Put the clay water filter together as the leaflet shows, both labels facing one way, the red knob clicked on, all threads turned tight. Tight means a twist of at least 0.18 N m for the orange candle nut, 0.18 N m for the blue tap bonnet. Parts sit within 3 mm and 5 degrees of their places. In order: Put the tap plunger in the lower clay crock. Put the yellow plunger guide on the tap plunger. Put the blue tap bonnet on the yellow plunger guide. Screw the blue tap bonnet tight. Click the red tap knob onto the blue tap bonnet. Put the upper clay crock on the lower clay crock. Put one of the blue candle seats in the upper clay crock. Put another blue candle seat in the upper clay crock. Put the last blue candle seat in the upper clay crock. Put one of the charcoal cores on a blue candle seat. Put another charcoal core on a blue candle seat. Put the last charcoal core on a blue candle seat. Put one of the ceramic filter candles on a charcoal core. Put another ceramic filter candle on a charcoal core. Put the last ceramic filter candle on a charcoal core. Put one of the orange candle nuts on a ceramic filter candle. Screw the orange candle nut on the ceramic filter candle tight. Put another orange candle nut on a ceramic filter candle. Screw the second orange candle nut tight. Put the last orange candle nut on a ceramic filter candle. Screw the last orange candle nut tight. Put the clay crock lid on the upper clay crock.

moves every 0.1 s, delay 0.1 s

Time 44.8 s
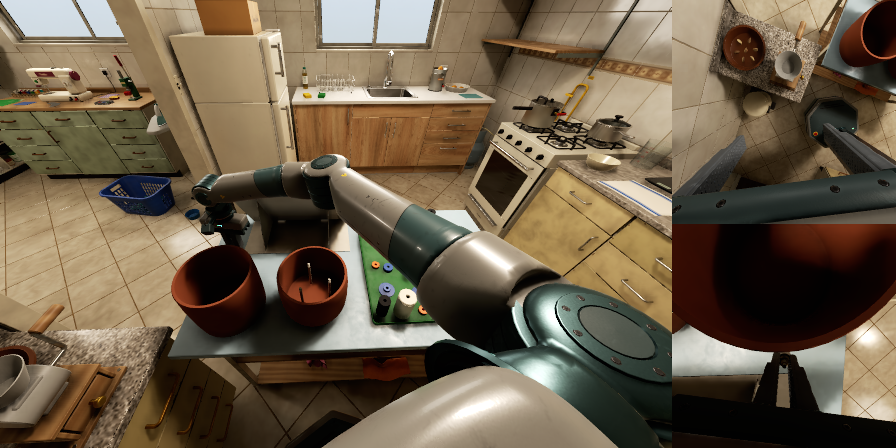C543 R413653375499600500401499514014e495566356 L354549235500600500586500551128e369494152 E469543

R506503497
R505503497
hold
hold
R504504498
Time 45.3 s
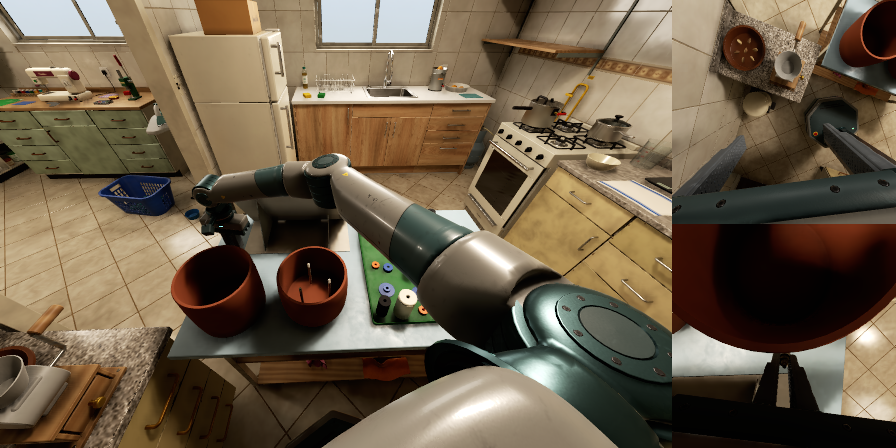C543 R413653375499600501401499514014e496566356 L354549235500600500586500551128e369494152 E469543

hold
hold
hold
R503503498499502499500
hold
R503504498499499499500
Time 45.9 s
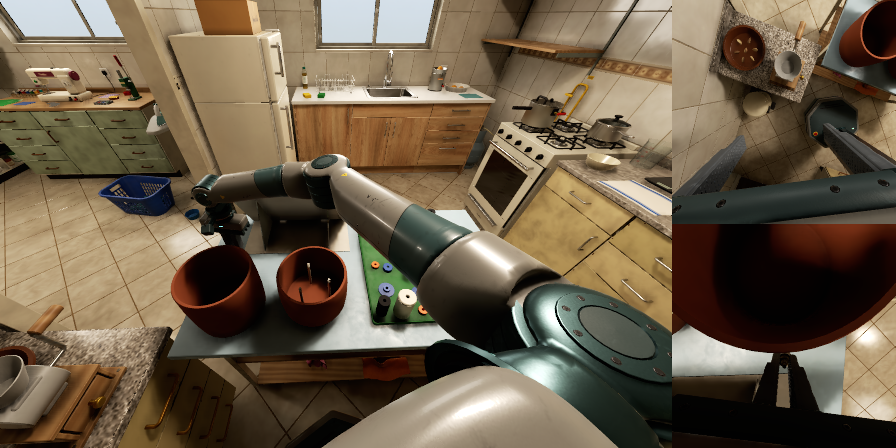C543 R413653375499600501401499514014e495566356 L354549235500600500586500551128e369494152 E469543

R504504498500497500500
R503503498
R503503498500500500500
R503503498499503499500
hold
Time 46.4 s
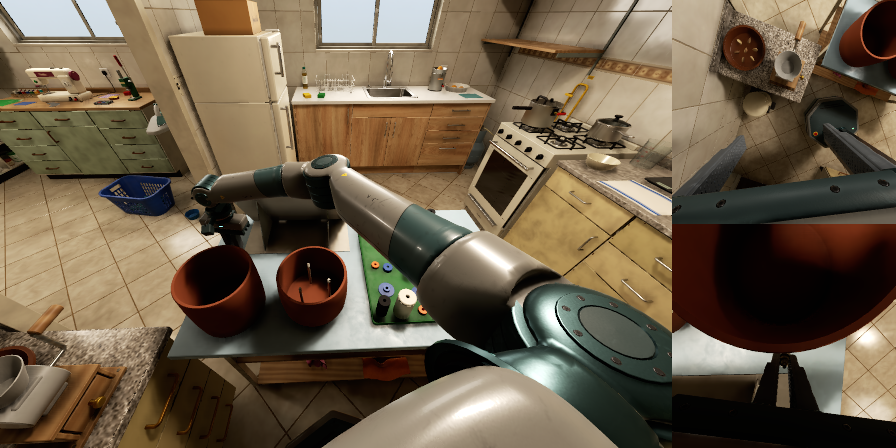C543 R413653375499600501401499513014e495566356 L354549235500600500586500551128e369494152 E469543

R503504498499500499500
R502503497500497500500
hold
R502503498500499500500
R502503498499502500500
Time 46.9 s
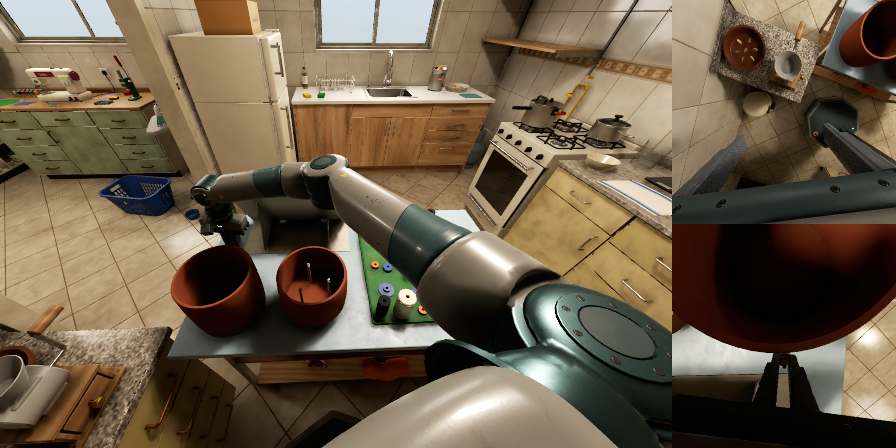C543 R413653375500600501401499513014e495566356 L354549235500600500586500551128e369494152 E469543

R502503497499503500500
R501503497499502500500
R500503498500498500500
R501503498
hold
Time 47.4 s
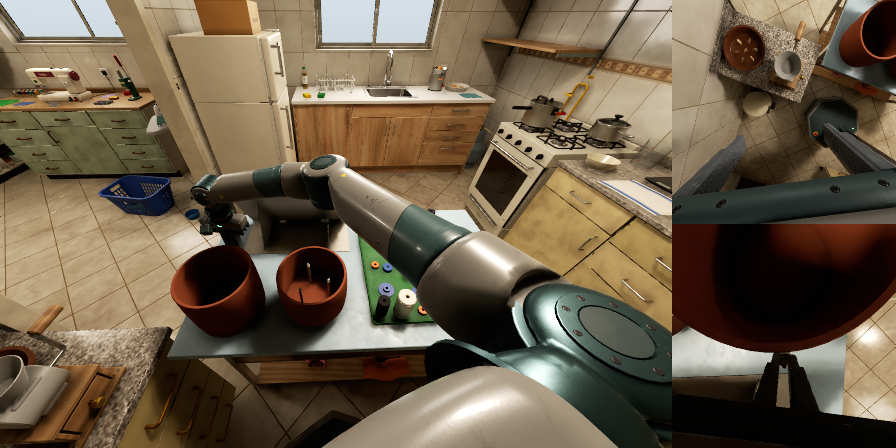C543 R413653375500600500401500514014e494566356 L354549235500600500586500551128e368494152 E469543

R500503498499502500500
R501503499499503500500
hold
R502503499500499501500
R502503499500496500500
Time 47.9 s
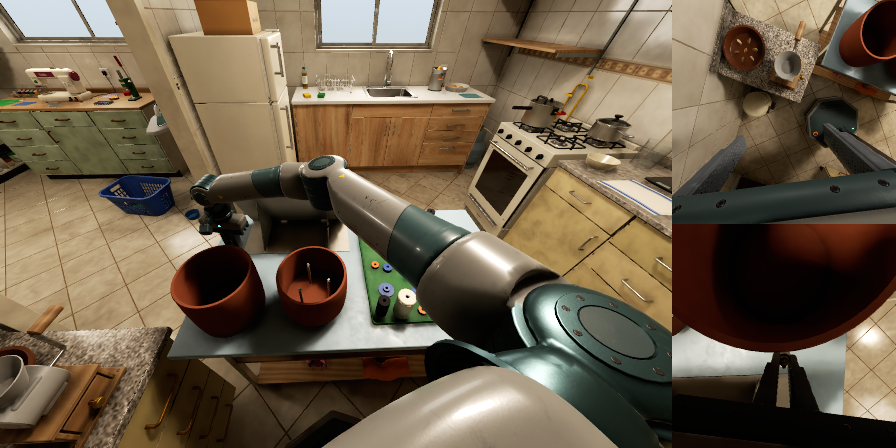C543 R413653375500600500401500515014e493566356 L354549235500600500586500551128e368494152 E469543

R502503499500497500500
R502503499500500500500
R503503499500504500500
R503503498500503500500
R503502498500500500500
